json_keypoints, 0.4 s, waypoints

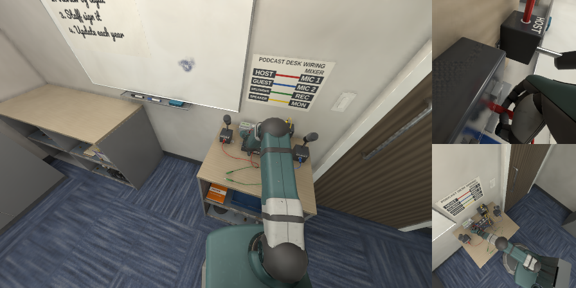R 778 -89 62, 63 -63 -45, 71 71 0, 1, tips 14 35 105, 18 57 109, 6 45 63. Base. Camera 18 171 790, 68 -1 -74, -2 -100 0
{"arm": {"points": [702.4, -13.6, 115.6, 770.9, -96.7, 61.6, 785.5, -82.1, 61.7], "thumb": [14.0, 35.5, 105.3], "index": [18.3, 57.3, 108.6], "middle": [6.5, 44.9, 63.0]}, "base": [0.0, 0.0, 0.000]}

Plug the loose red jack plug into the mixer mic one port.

{"arm": {"points": [702.7, -14.5, 118.3, 771.2, -97.5, 64.2, 785.3, -83.3, 64.1], "thumb": [18.2, 49.3, 98.8], "index": [21.3, 43.2, 100.6], "middle": [6.5, 44.9, 63.1]}, "base": [-0.1, 0.0, 0.001]}
